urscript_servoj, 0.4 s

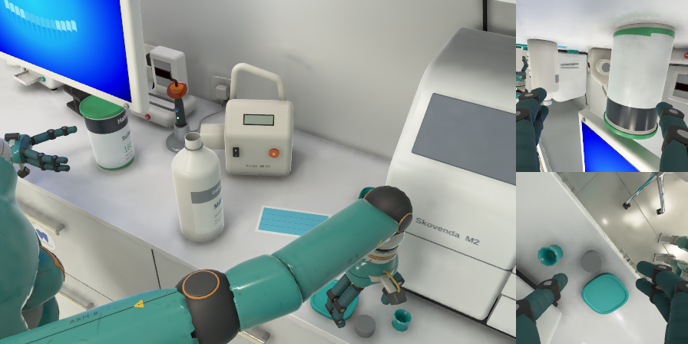R joints 117 25 -82 25 98 -92 -163, 680 -105 83, -2 -1 -100, -99 -14 2, 83, tips 0 -51 145, 12 49 147, -12 49 147. L joints -43 2 59 126 -36 57 3, 148 487 106, 100 -8 -6, 8 100 -1, 126, tips 0 75 146, 12 -74 147, -12 -74 147. Torso joints 406. Camera 381 -546 801, 18 75 -63, 97 -24 0
servoj([2.0343, 0.4301, -1.4232, 0.4311, 1.7084, -1.5971, -2.8521]) # right
rq_move(88) # right
set_thumb([0.000, -0.051, 0.145]) # right
set_index([0.012, 0.049, 0.147]) # right
set_middle([-0.012, 0.049, 0.147]) # right
servoj([-0.7461, 0.0280, 1.0352, 2.1994, -0.6280, 0.9913, 0.0479]) # left
rq_move(0) # left
set_thumb([0.000, 0.075, 0.146]) # left
set_index([0.012, -0.074, 0.147]) # left
set_middle([-0.012, -0.074, 0.147]) # left
set_torso([0.406])

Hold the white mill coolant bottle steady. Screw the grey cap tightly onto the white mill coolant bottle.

servoj([2.0347, 0.4271, -1.4236, 0.4263, 1.7079, -1.5976, -2.8540]) # right
rq_move(87) # right
set_middle([-0.012, 0.049, 0.146]) # right
servoj([-0.7562, 0.0768, 0.9478, 2.3127, -0.6445, 1.1278, 0.0420]) # left
